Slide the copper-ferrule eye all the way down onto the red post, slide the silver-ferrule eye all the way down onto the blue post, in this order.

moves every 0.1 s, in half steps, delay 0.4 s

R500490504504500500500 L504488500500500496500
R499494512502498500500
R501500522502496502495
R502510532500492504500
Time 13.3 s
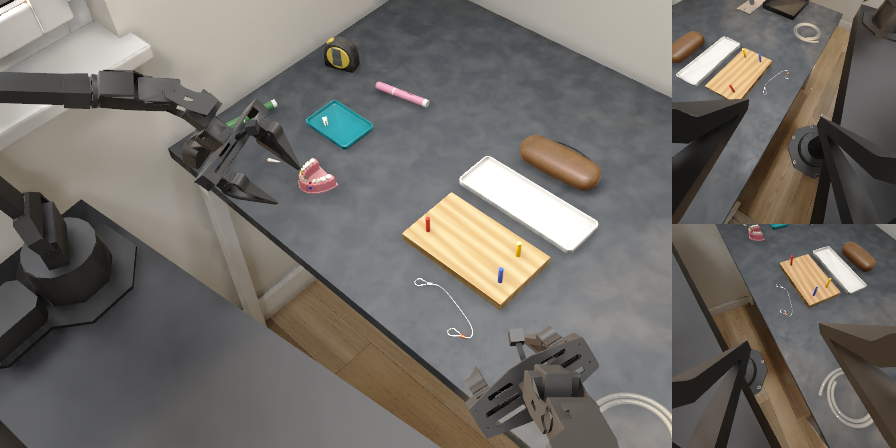C550 R533718373482567573590481539066 L463712444568567469449512415066

R501516542502490506497
R501520548499488508500
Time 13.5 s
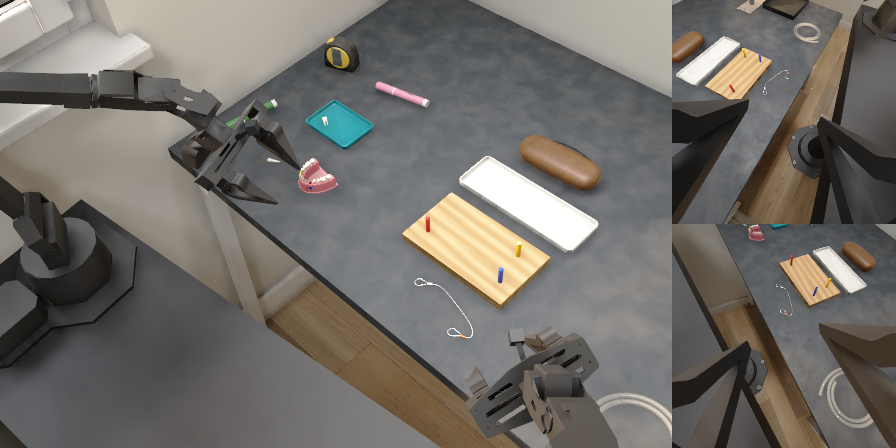C550 R533718373482567573590481539066 L463712444568567469449512415066

R501524552499488510494
R500532562497484512500
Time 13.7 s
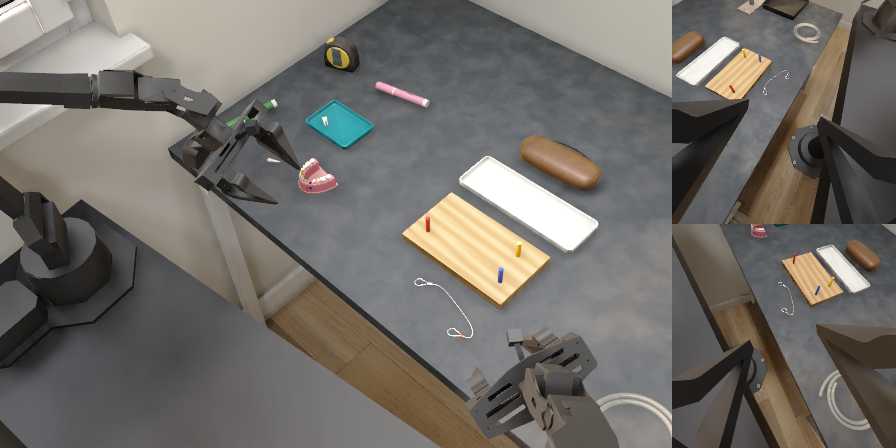C550 R533719374481567571589481542061 L463712444568567469449512415066

R497542572497478512493
R496552586495474512500
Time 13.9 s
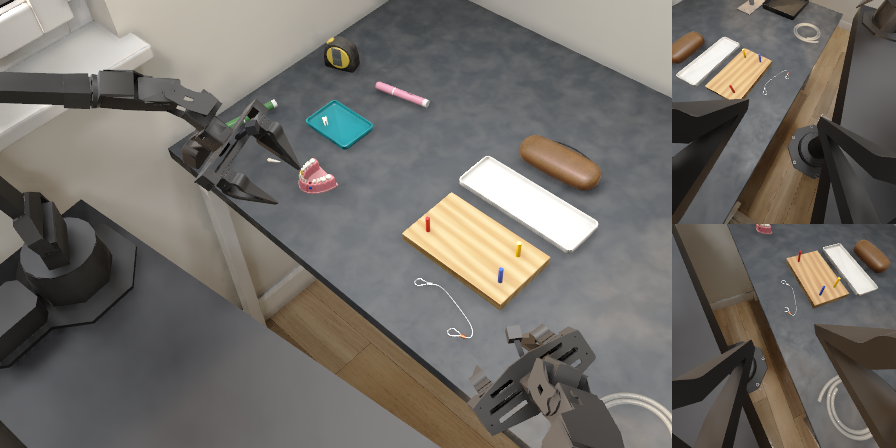C550 R533722376477568570586481547058 L463712444568567469449512415066

R499560598495470514492
R499568606495468514500
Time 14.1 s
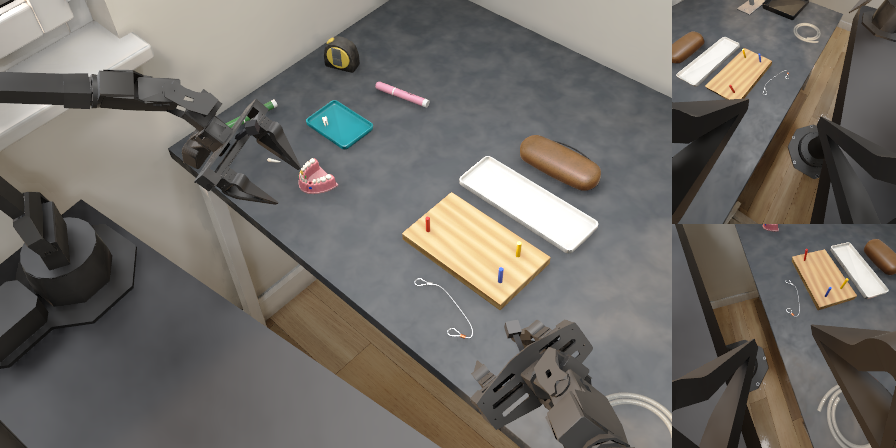C550 R533725380473569568584482551052 L463712444568567469449512415066

R501576608495464512497
R501578602493464512500
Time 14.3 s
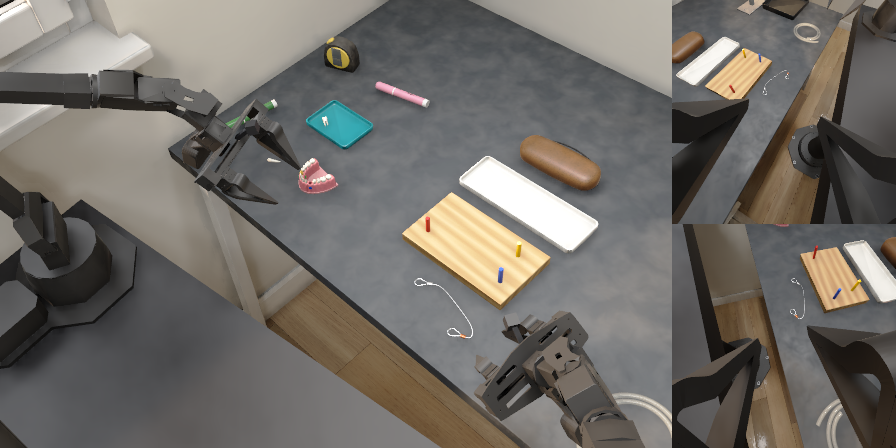C550 R532730385467569564580484558045 L463712444568567469449512415066

R500576596493464510500
R501568580495466508500
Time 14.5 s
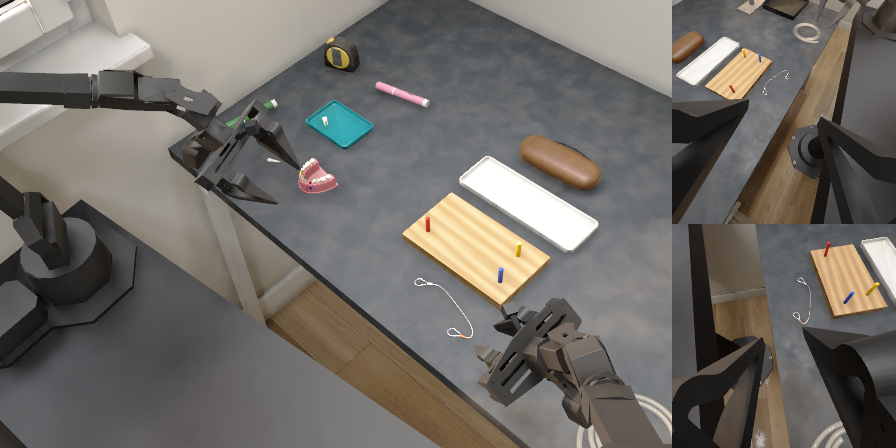C550 R532736392459570559574488566037 L463712444568567469449512415066

R498560564498470506500
R499546546500478504500
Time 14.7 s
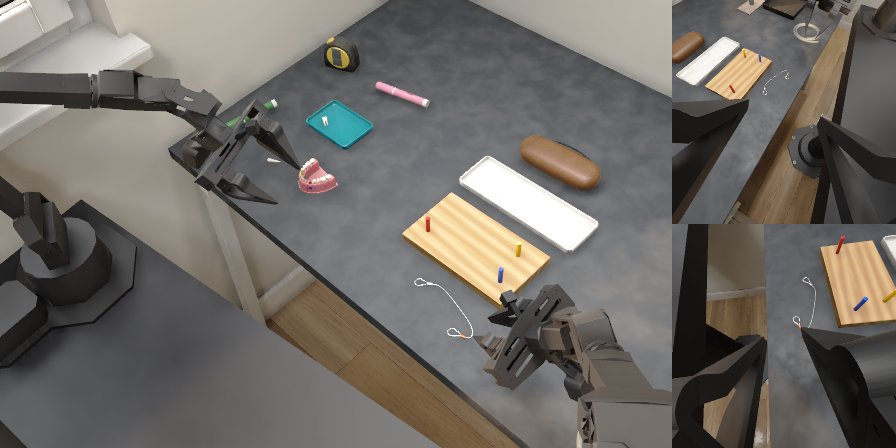C550 R532743400451570552567492573034 L463712444568567469449512415066

R500532532
R500516524
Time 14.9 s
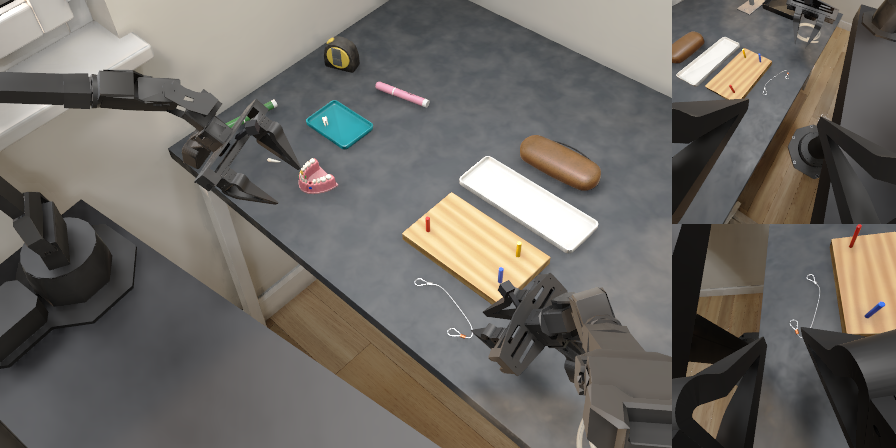C550 R532751407444570545560497580034 L463712444568567469449512415066

hold
hold
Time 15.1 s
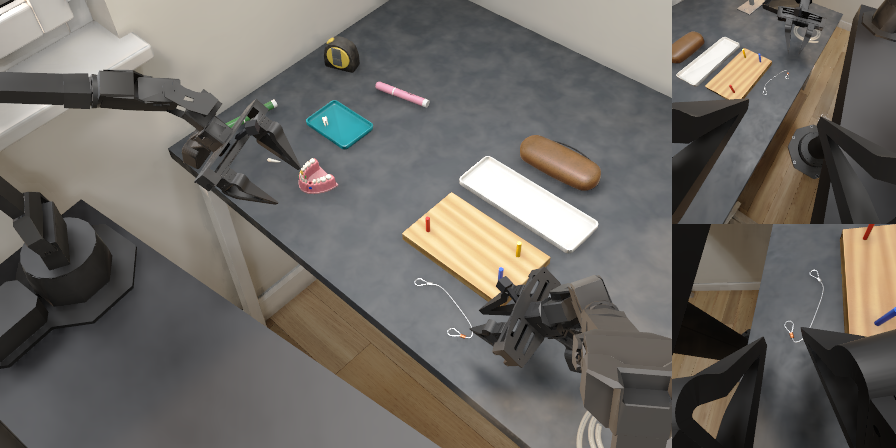C550 R531756411440570539553499585034 L463712444568567469449512415066

hold
hold
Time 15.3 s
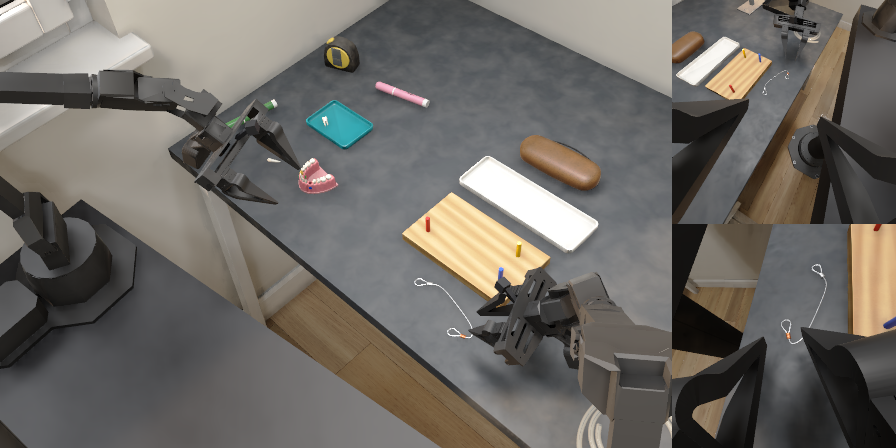C550 R531760413438570536550500586034 L463712444568567469449512415066

R491506515502500496492
R483524519501500492486
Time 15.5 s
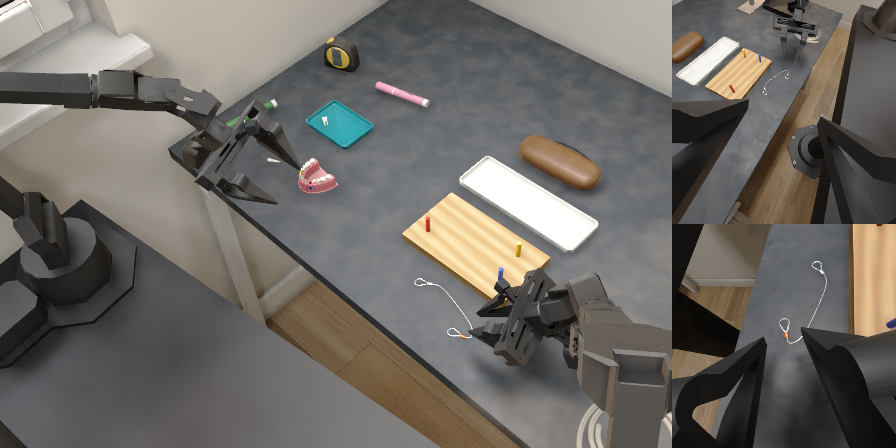C550 R531761413438570536550500587034 L463712444568567469449512415066

R477536520499502488500
R477534520499502488500
R483522521
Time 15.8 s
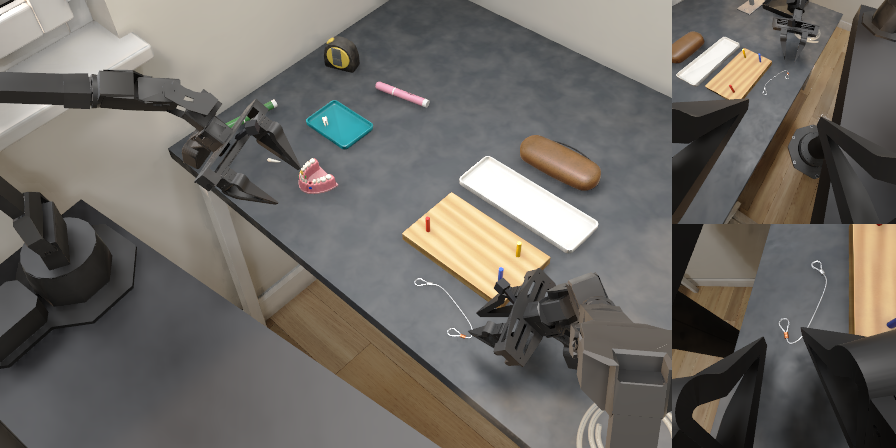C550 R531761413438570536550500587034 L463712444568567469449512415066

R489512521502502496500
R495502518
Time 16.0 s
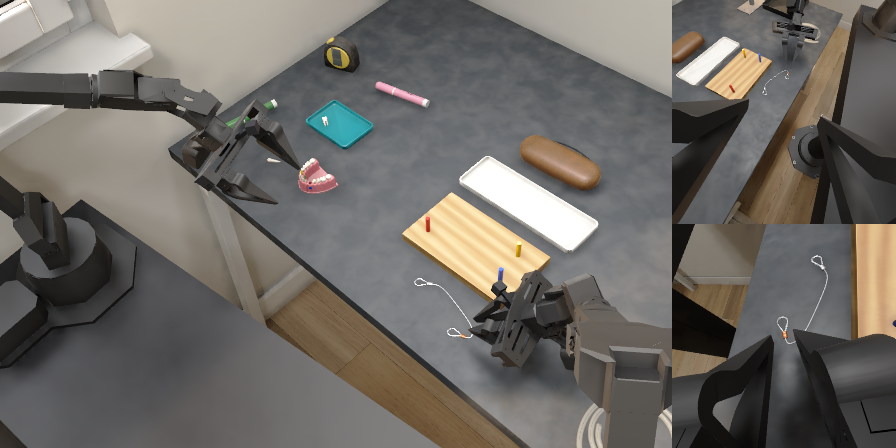C550 R530764414440572535550500586020 L463712444568567469449512415066

hold
hold
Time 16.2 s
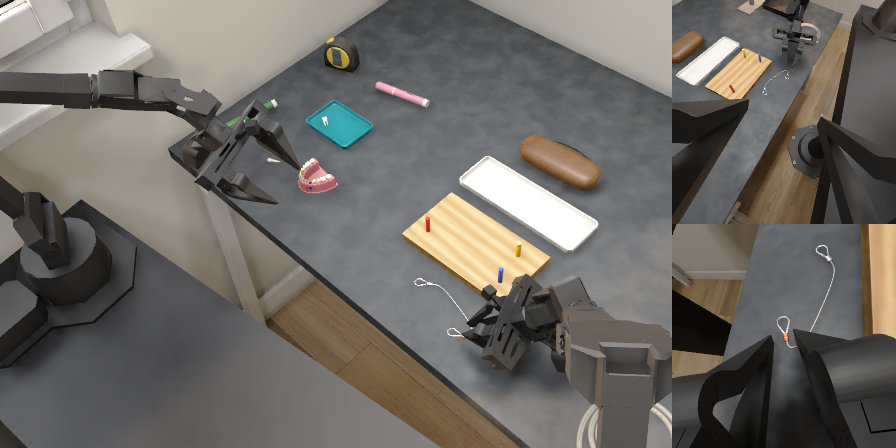C550 R528768414442574534551500586020 L463712444568567469449512415066

hold
hold
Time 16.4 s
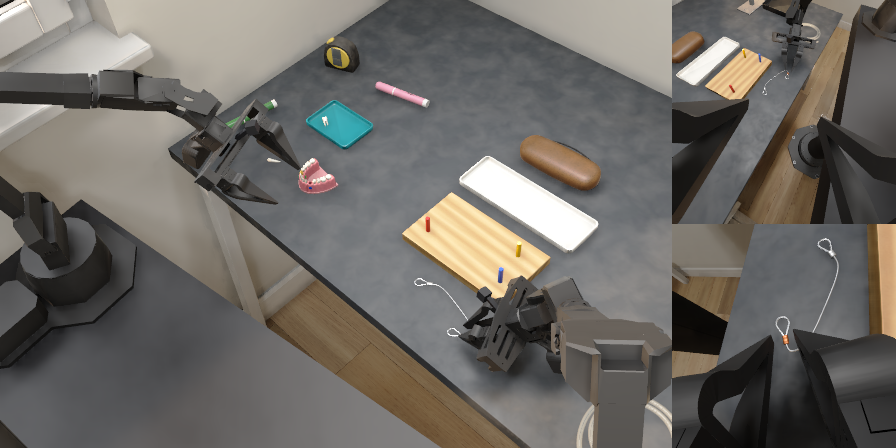C550 R527770415443575534551499586020 L463712444568567469449512415066

R499494516504502500495
R497500516
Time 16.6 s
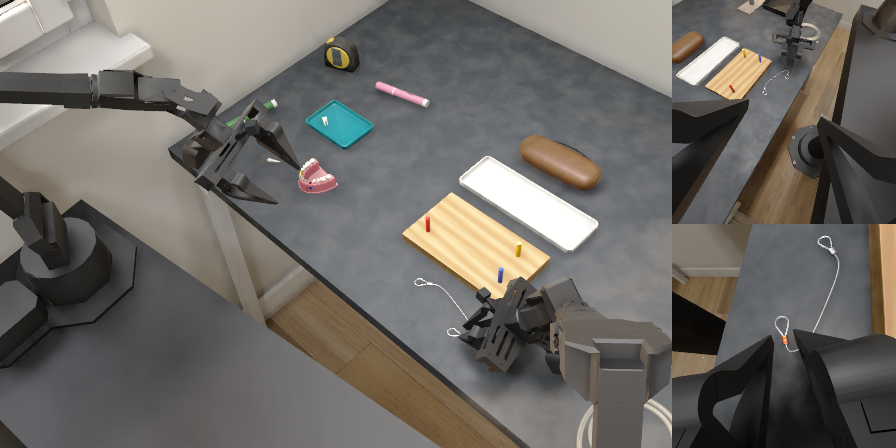C550 R527771415443575534551500586020 L463712444568567469449512415066

R497504516
R497504514
hold
R499496514504500498485
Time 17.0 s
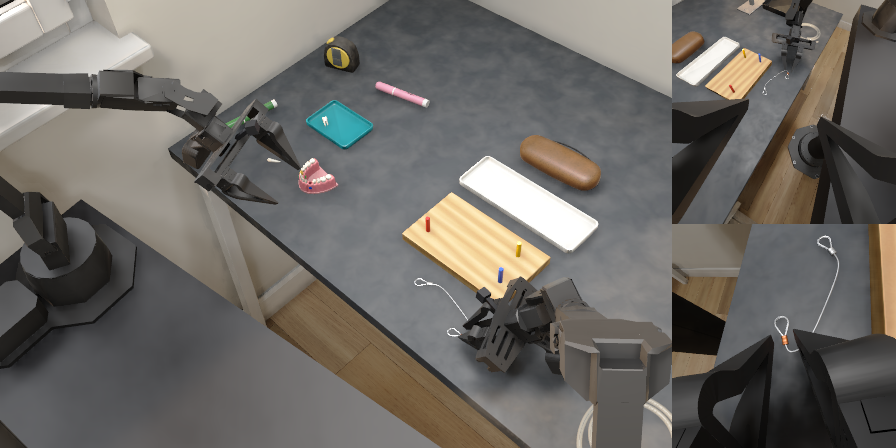C550 R527771415443575534551500586020 L463712444568567469449512415066

hold
hold
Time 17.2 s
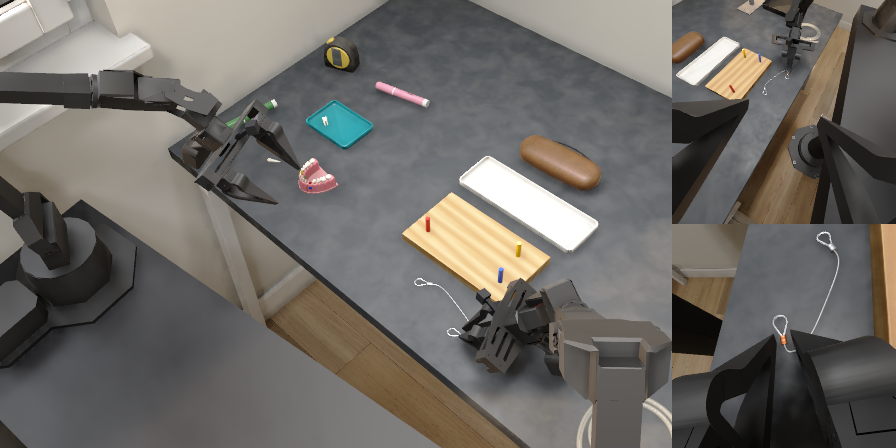C550 R527772415443575534552500585015 L463712444568567469449512415066

hold
hold
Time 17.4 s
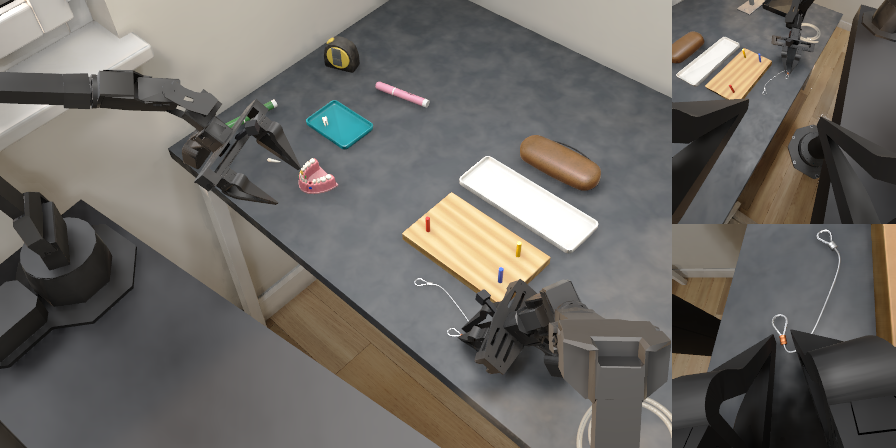C550 R527772415443575535552500585016 L463712444568567469449512415066

hold
hold
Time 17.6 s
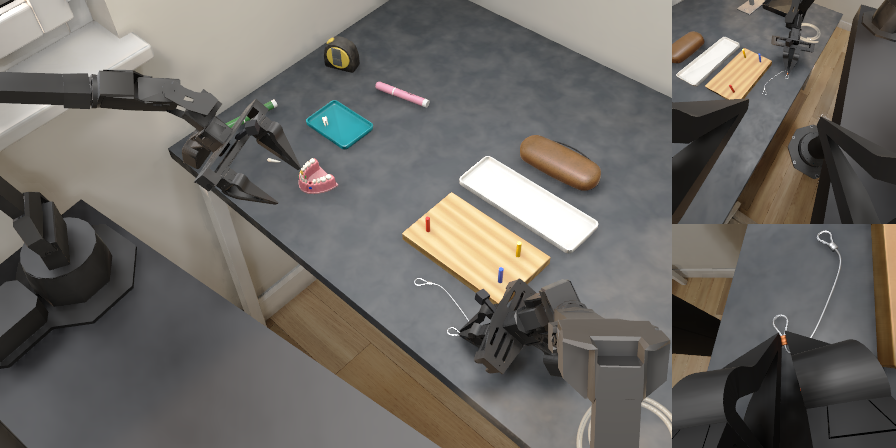C550 R527772416443575535552499586005 L463712444568567469449512415066

hold
R499462516506508498500
R498430524510518497500
R492406536516538493500
R485392547521558489500
R476398553523572489500
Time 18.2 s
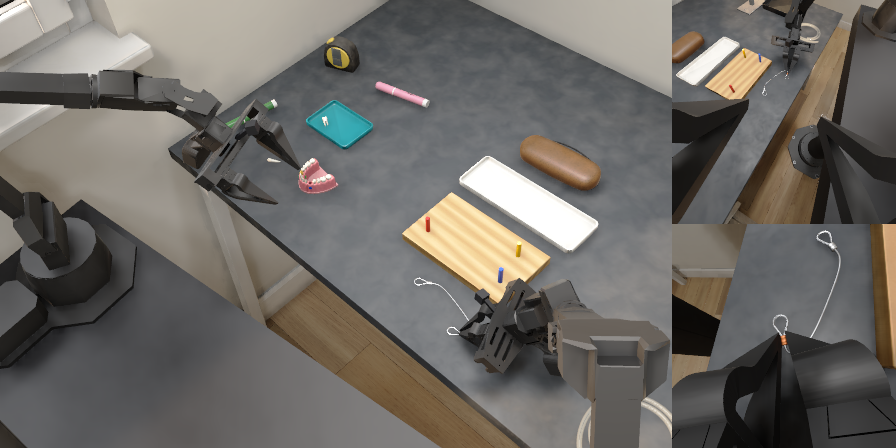C550 R527772416443575535552499586005 L463712444568567469449512415066

R474410552521576491500
R481428547518562493500
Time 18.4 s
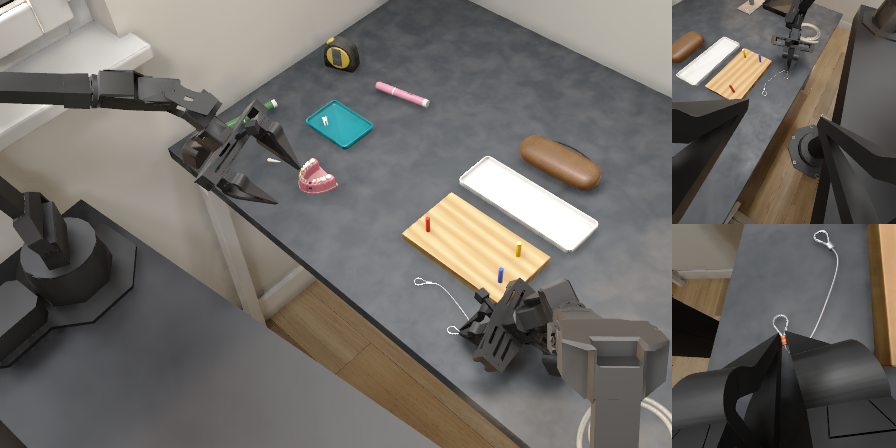C550 R527771416445575536555500584005 L463712444568567469449512415066

R490448537512546497500
R496462532510532499500
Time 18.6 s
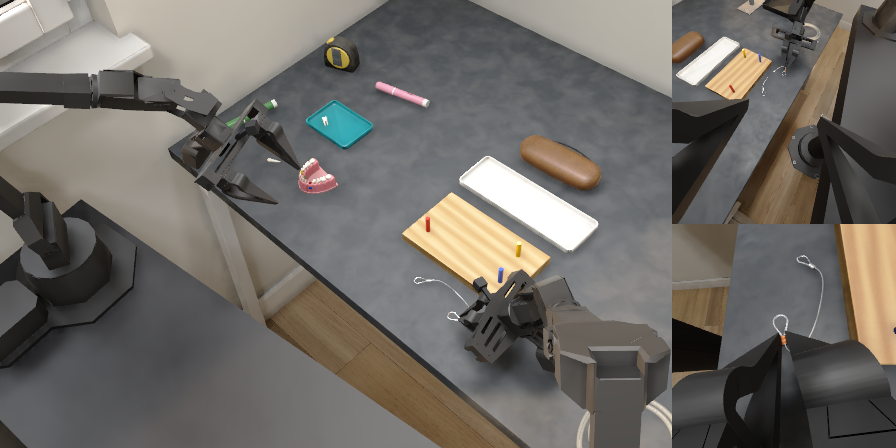C550 R526765419453575547566495575005 L463712444568567469449512415066

R498462536510526501500
R493464542512522499500
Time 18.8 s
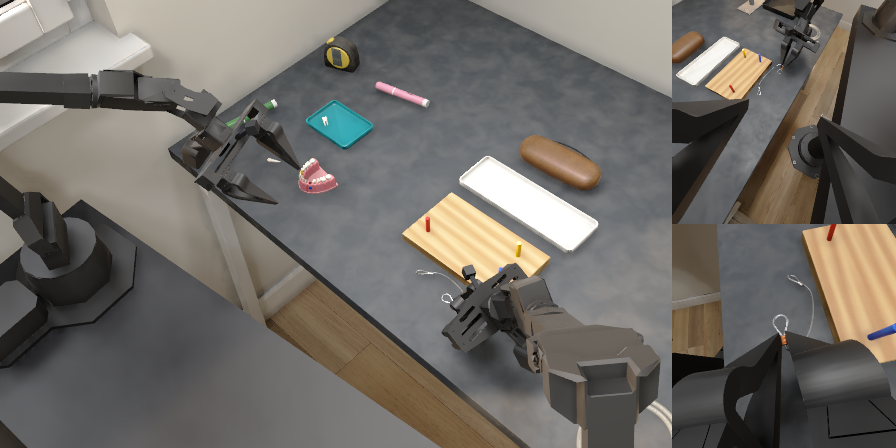C550 R524760423466574558580489559005 L463712444568567469449512415066

R491474538510520499500
R490484531506520498500
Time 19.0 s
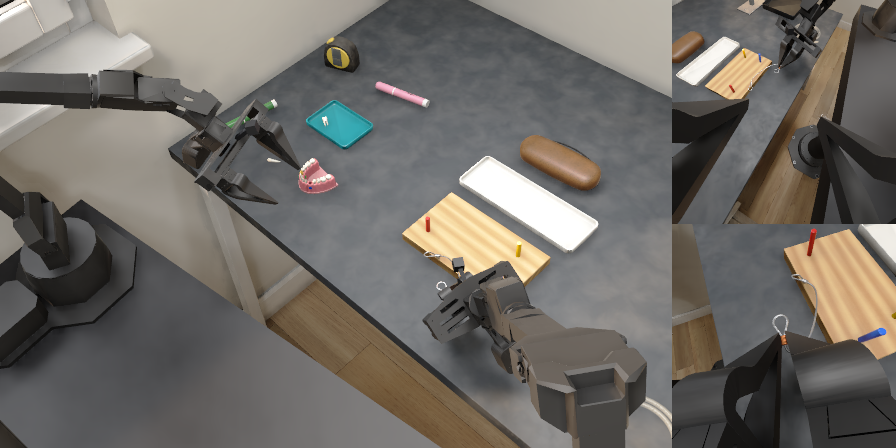C550 R522758425477573564588487547005 L463712444568567469449512415066

R488486537504528500500
R484482557506546502500
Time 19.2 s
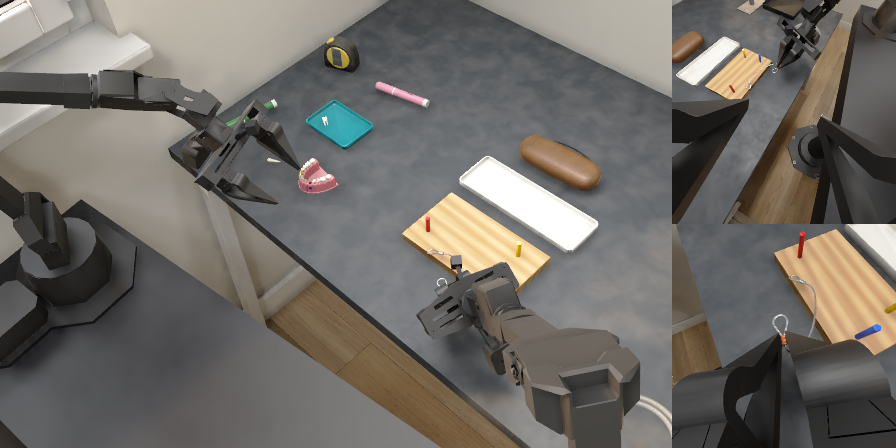C550 R522757427482573566591487539005 L463712444568567469449512415066

R479480575508566507500
R472480582511580513500
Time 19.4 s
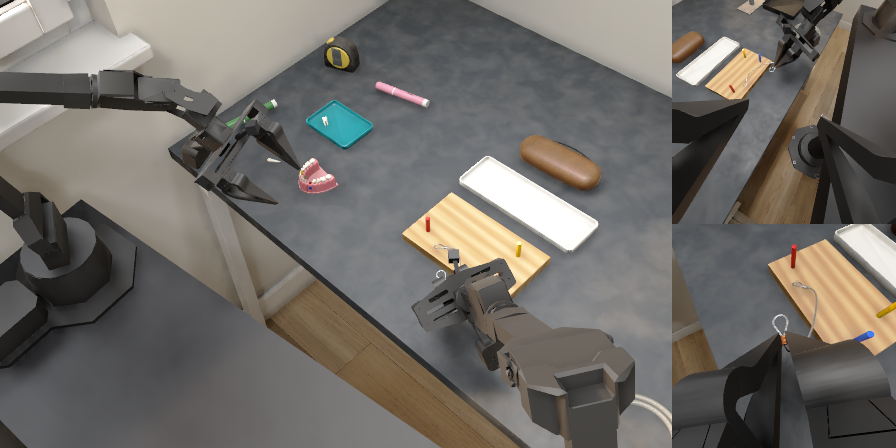C550 R522755429486571569593485534005 L463712444568567469449512415066

R470480584511580515500
R473480580511576519500
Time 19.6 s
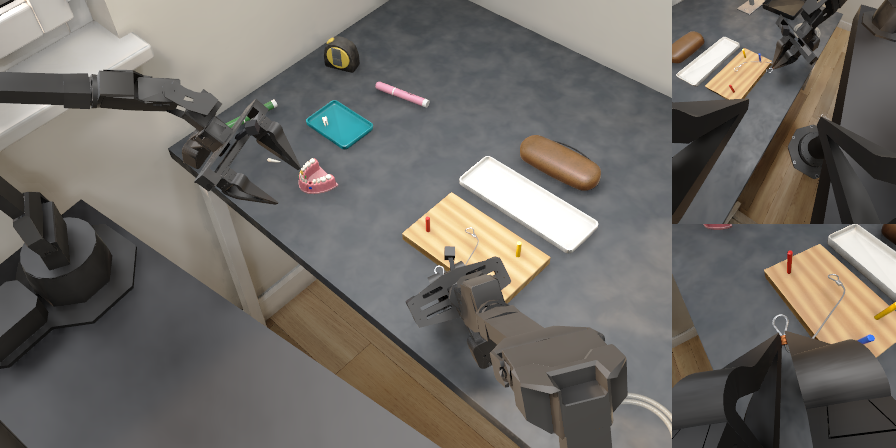C550 R521756431491571570595484528005 L463712444568567469449512415066

R475482575511570521500
R477482571510568527500
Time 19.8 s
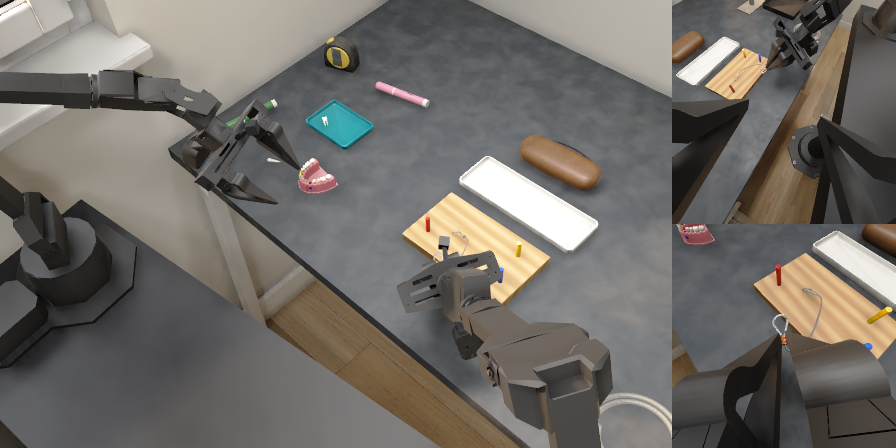C550 R520756436502570571598485512005 L463712444568567469449512415066

R478482567510562529500
R482480561512554529500
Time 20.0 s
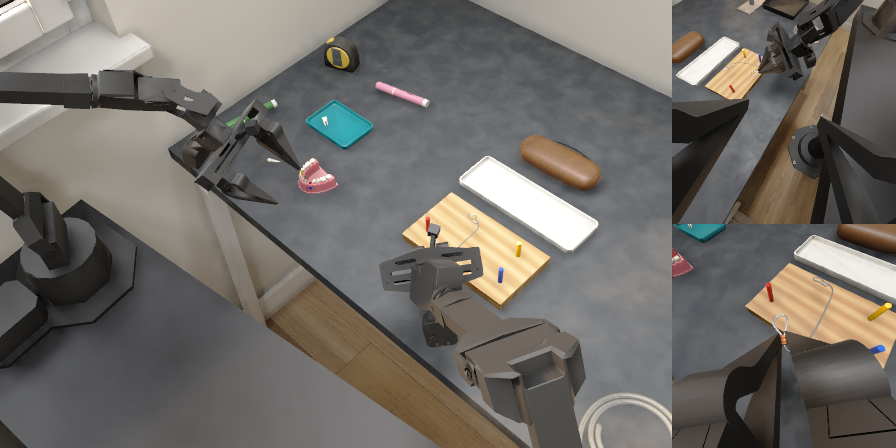C550 R519755441513569571599487495005 L463712444568567469449512415066

R488480553512546527500
R493484540511530521500
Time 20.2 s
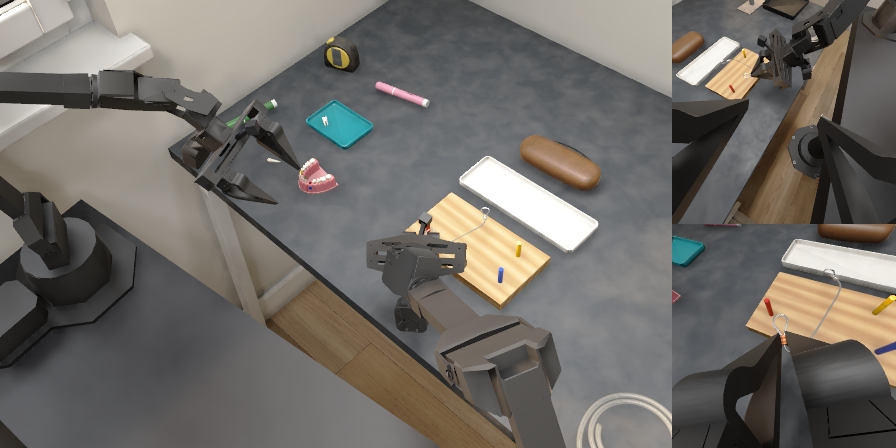C550 R516755448527568568595493469005 L463712444568567469449512415066

R498488526507518513500
hold
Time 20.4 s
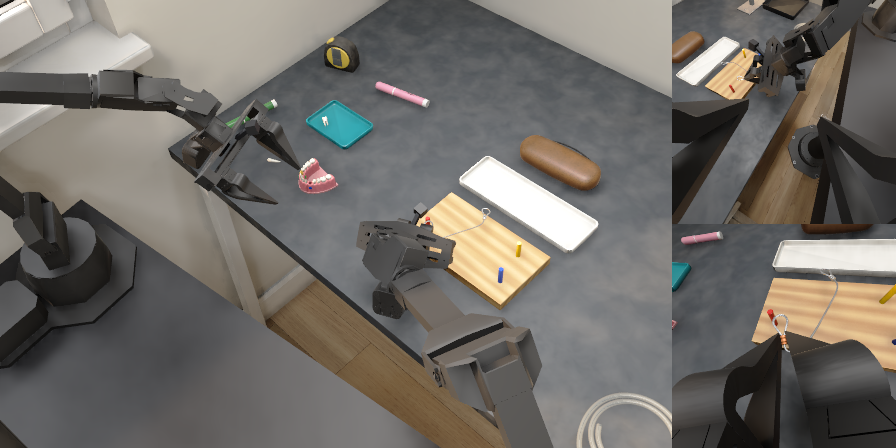C550 R514756453534569564588501453005 L463712444568567469449512415066

hold
hold
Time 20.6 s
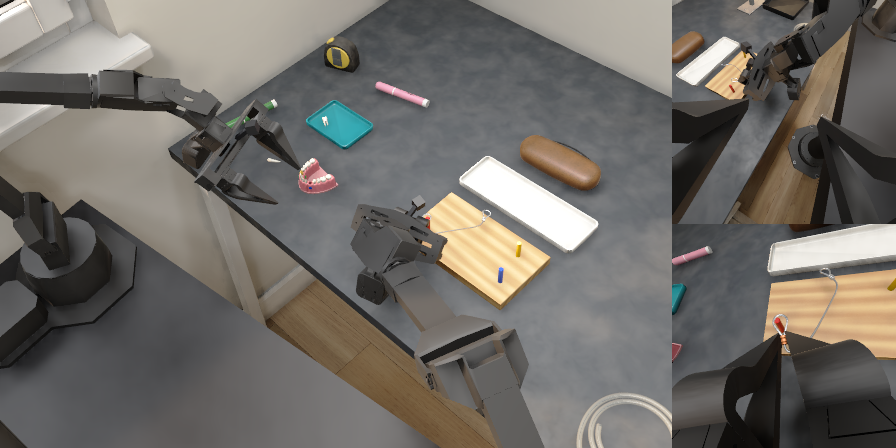C550 R513756457538570560580508441005 L463712444568567469449512415066

hold
R501476510
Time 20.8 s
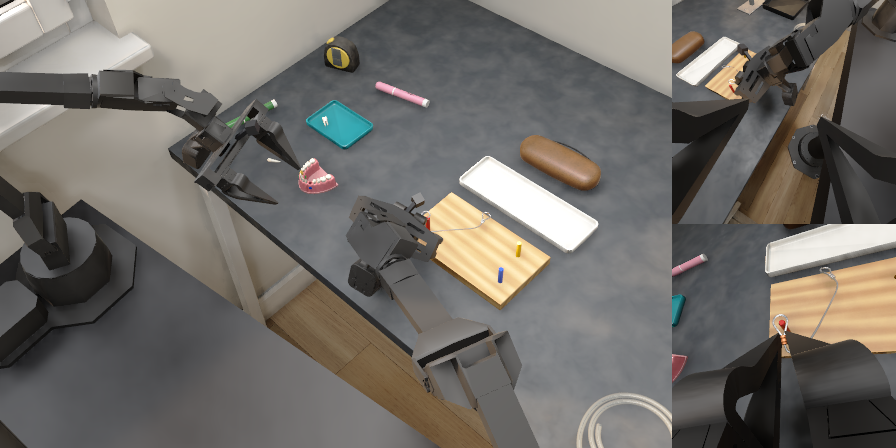C550 R513757459538571559576512436005 L463712444568567469449512415066

hold
hold
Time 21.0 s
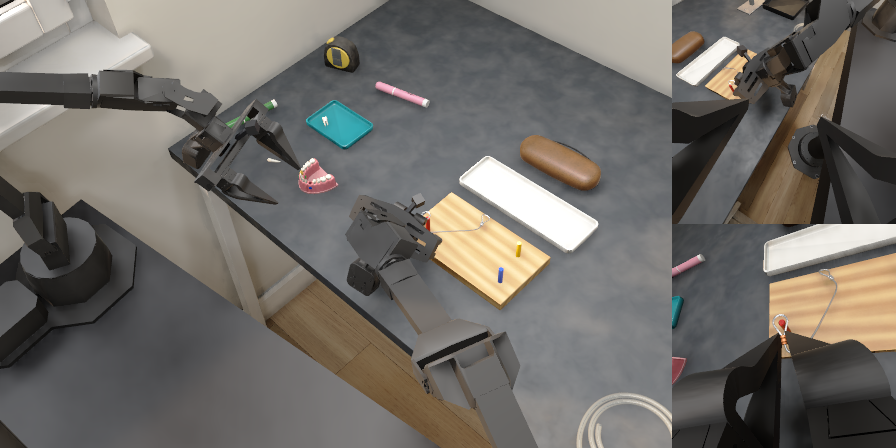C550 R513757459539572558575512435005 L463712444568567469449512415066

hold
R503482512
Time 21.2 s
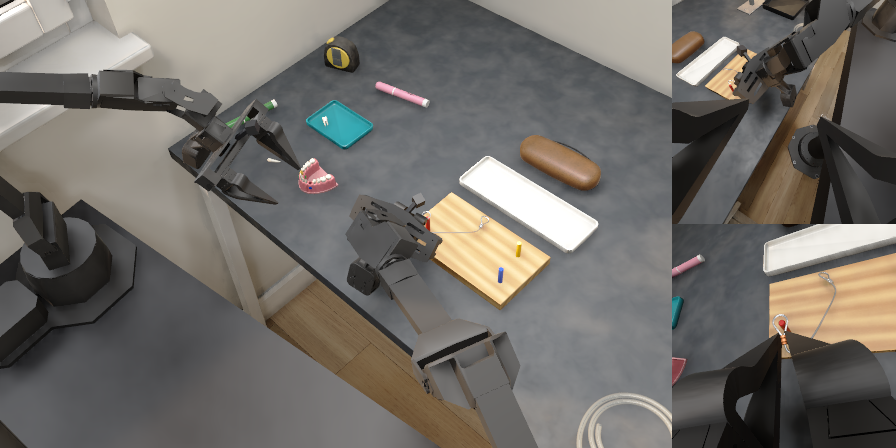C550 R513757459539572558575512435005 L463712444568567469449512415066

R503488514
R505492516
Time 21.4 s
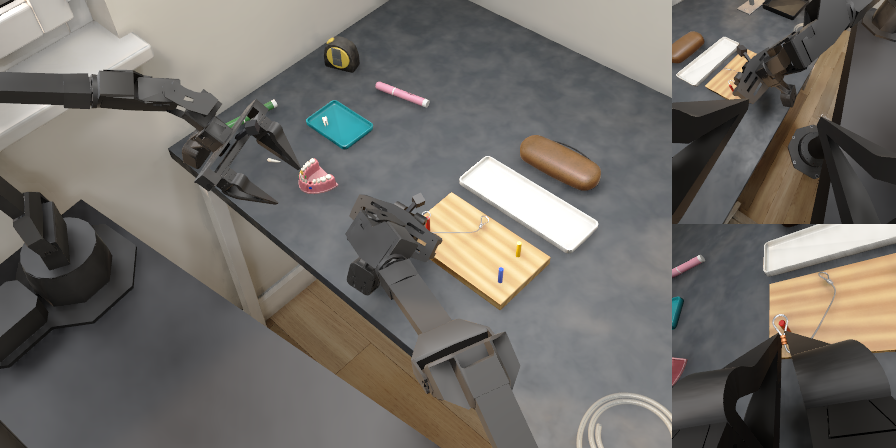C550 R513757459539572558575512435005 L463712444568567469449512415066

R505492516
R505488516
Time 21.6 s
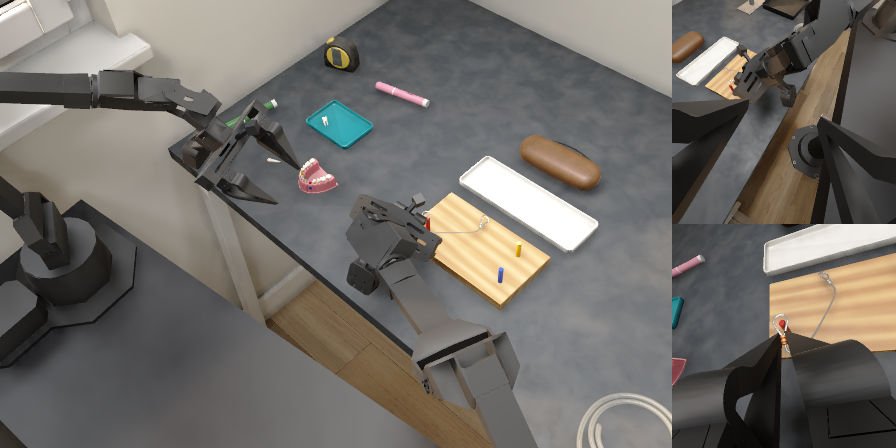C550 R513757459539572558575512435005 L463712444568567469449512415066

R505486516
hold
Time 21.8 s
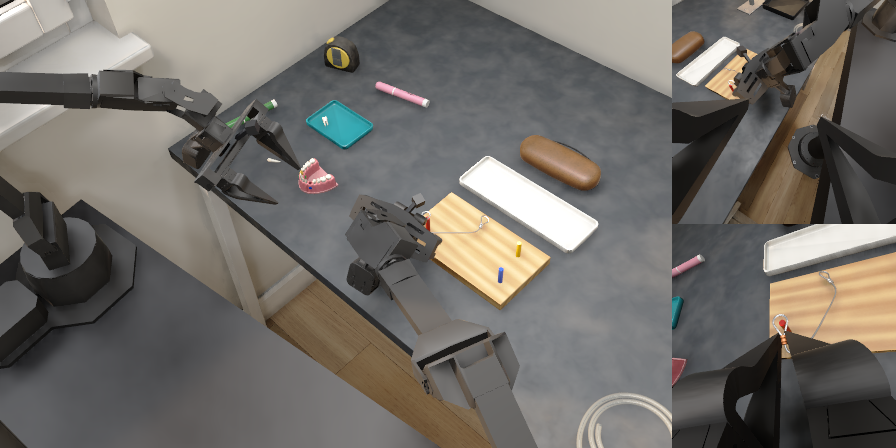C550 R513758460539572558575512435005 L463712444568567469449512415066

hold
hold
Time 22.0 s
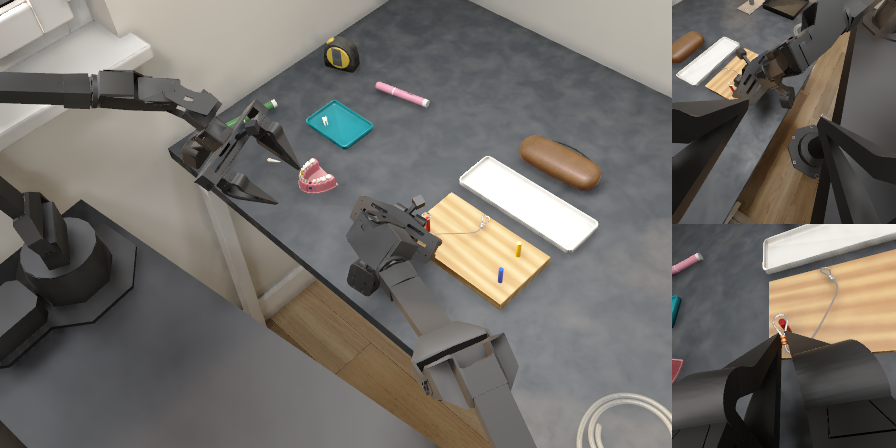C550 R513759460539572558575512435005 L463712444568567469449512415066

hold
hold
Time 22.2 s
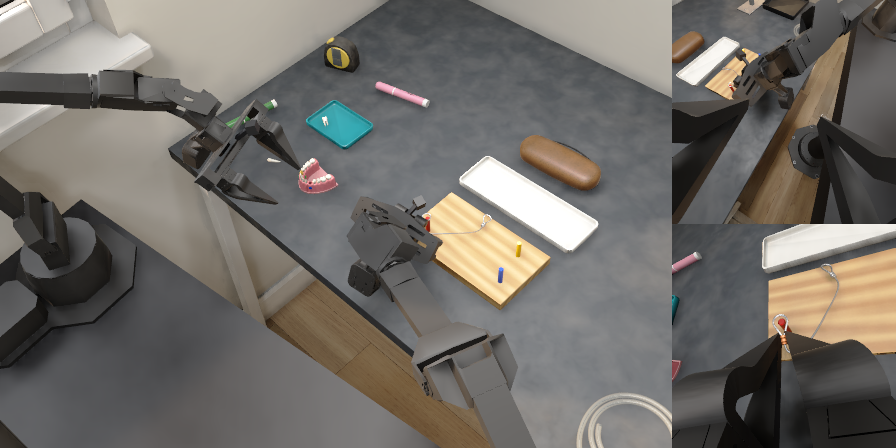C550 R513760461539572558575512435005 L463712444568567469449512415066

R501482510
R501488512
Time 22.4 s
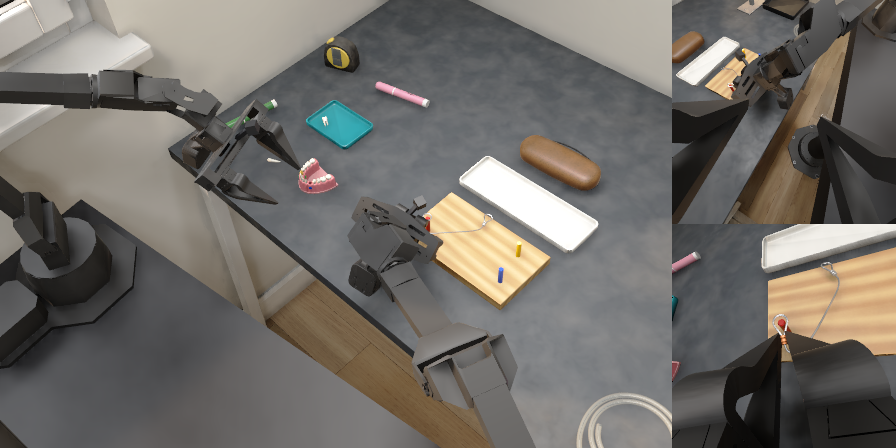C550 R514761461539572558575512435005 L463712444568567469449512415066

R503496514506500500500
R503500514
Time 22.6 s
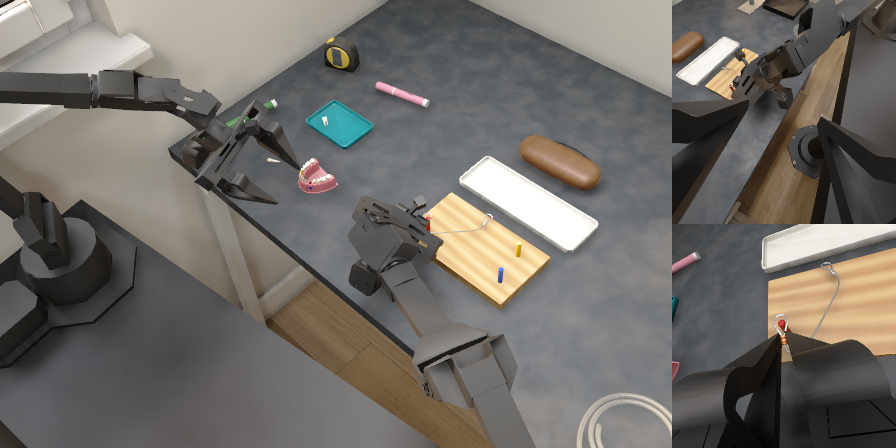C550 R514760461539572558575513435005 L463712444568567469449512415066

R503504514
R501508514
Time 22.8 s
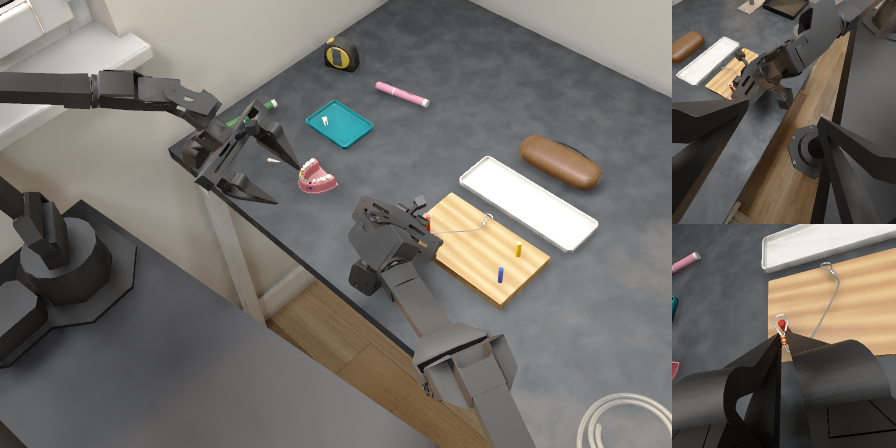C550 R514761461539572558575513435005 L463712444568567469449512415066

R501508514
R499506514
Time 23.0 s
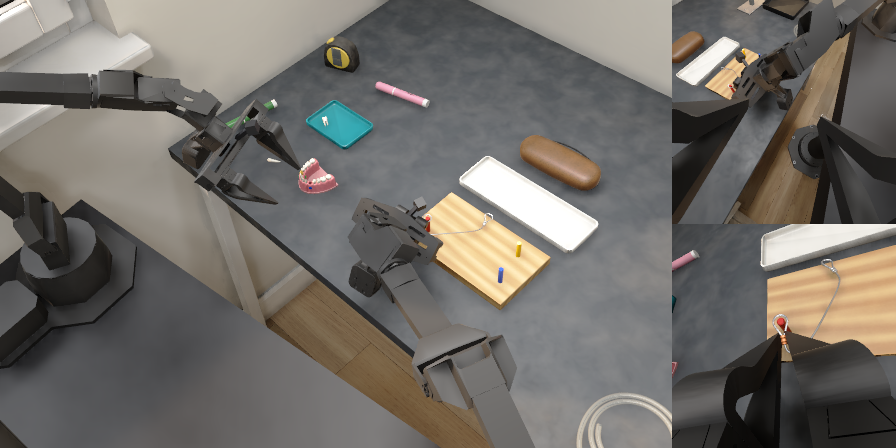C550 R514762461539572558575512435005 L463712444568567469449512415066

hold
R499486512
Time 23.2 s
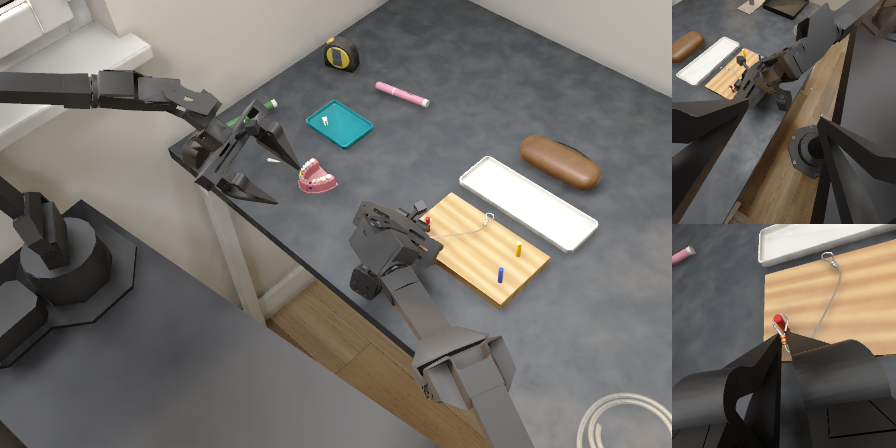C550 R514764461539572558575512435005 L463712444568567469449512415066

hold
hold
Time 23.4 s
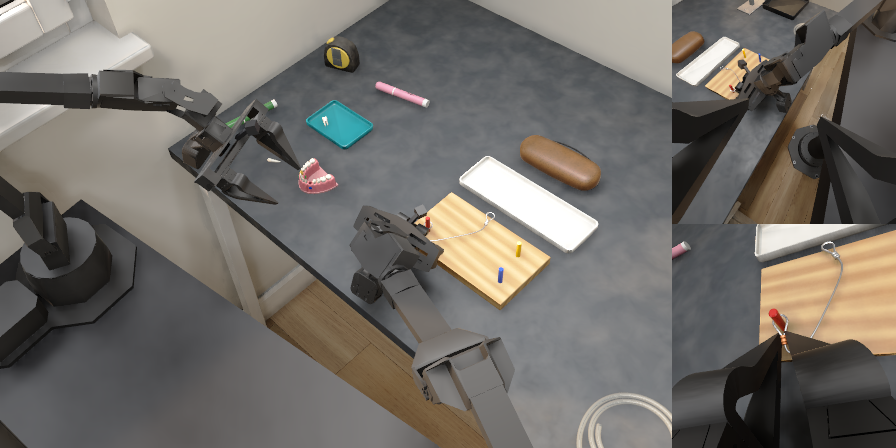C550 R514767461539572558575512435005 L463712444568567469449512415066

hold
R501480510504498500511
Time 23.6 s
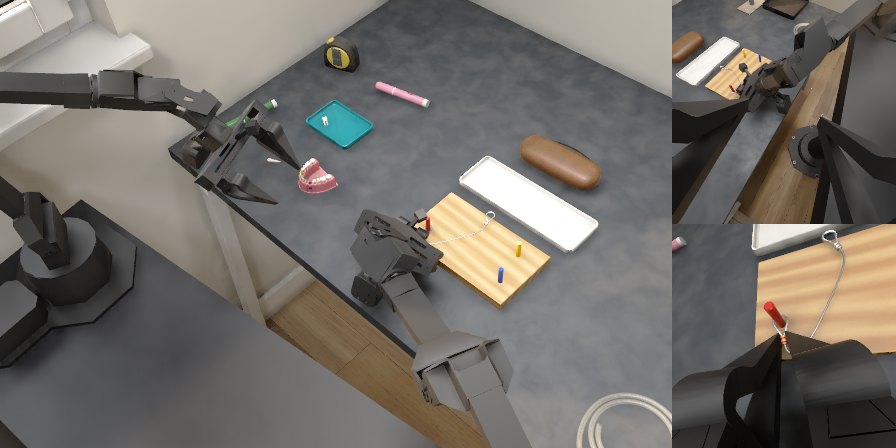C550 R514769461539571558575512435005 L463712444568567469449512415066

hold
hold
